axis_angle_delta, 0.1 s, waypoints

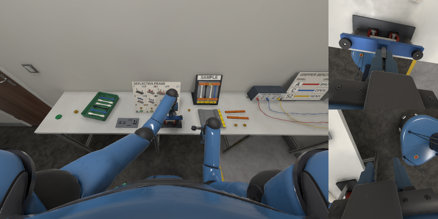R 400 -271 132, 0 0 -100, -100 4 0, 40. L 593 -52 162, 0 -1 -100, 0 -100 1, 9. Base. Head 0 54. Camera 103 -1 897, 59 0 -81, 0 -100 0

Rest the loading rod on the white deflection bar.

right position: 0.1 0.1 0.1; rotation: -0.07 -0.63 -0.77 0.4
left position: 0.0 0.2 -0.8; rotation: 0.90 -0.41 0.15 0.5; gripper: 0.0
base: 0.0 0.0 0.0
head: 0.2 0.0
